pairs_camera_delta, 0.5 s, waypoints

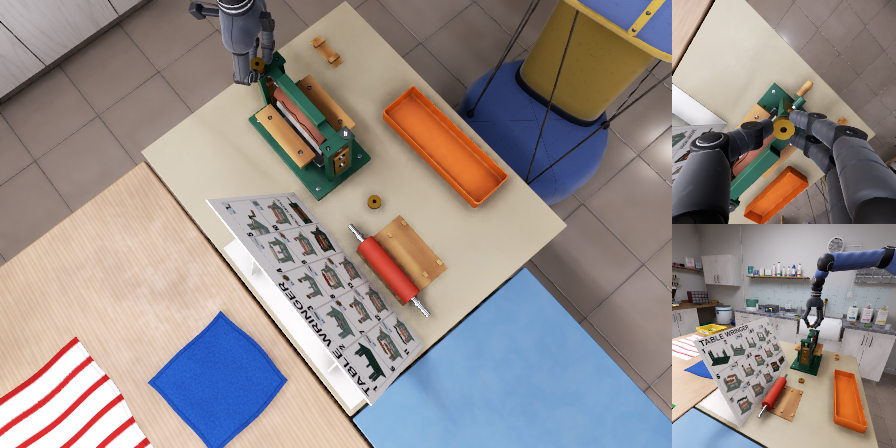R -150 -305 1010, 3 25 97, 21 -95 24, 18, tips 0 -24 176, 15 16 177, -15 17 178. Base. Camera 1107, -3 -25 -97

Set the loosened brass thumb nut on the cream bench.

position x=-23 y=+2 z=-24 rotation rx=-0.1 ry=-0.5 rz=-2.4 grip=-15 thumb thumb_x=+0 thumb_y=+11 thumb_z=-4 index index_x=+0 index_y=-9 index_z=-4 middle middle_x=+0 middle_y=-10 middle_z=-4 | base forward=+0 left=+0 turn_left=+0.0
